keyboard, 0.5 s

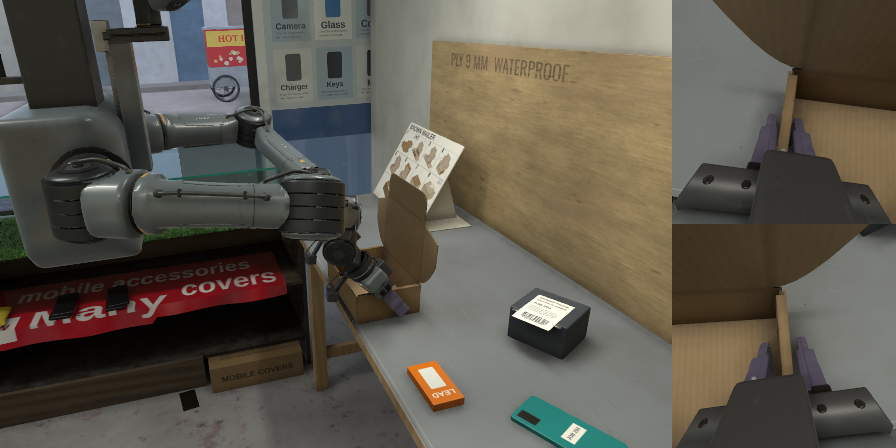R 119 611 1006, 60 79 9, 35 -16 -92, 32. L 54 607 1225, 57 77 29, 29 14 -95, 19. Base. Camera 637, -1 37 93, 100 3 0

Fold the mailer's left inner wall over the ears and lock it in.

L> f3 x2
